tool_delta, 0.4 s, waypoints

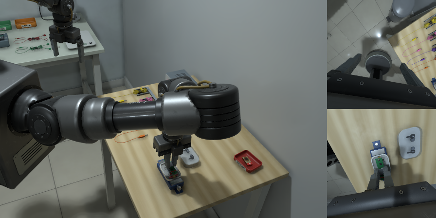R 55 770 702, 0 100 0, 91 0 42, 13. L -354 612 1111, 0 100 0, 93 0 -38, 110. Camera 836, 3 61 79, 100 -4 0

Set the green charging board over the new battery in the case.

R500501504500500500496 L500500500500500500500
